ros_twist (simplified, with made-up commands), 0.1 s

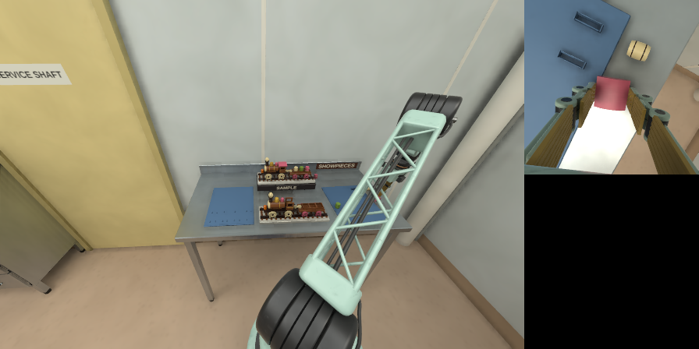R -73 -997 938, 14 -7 -99, -52 -85 -1, 57. Base. Camera 31 138 1691, 48 -67 -57, -81 -58 0

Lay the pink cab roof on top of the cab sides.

twist: {linear: {x: 0.000, y: 0.000, z: 0.000}, angular: {x: 0.00, y: 0.00, z: 0.00}}
gripper: {position: 0.051}
cmd_vel: {linear: {x: 0.000, y: 0.000}, angular: {z: 0.00}}
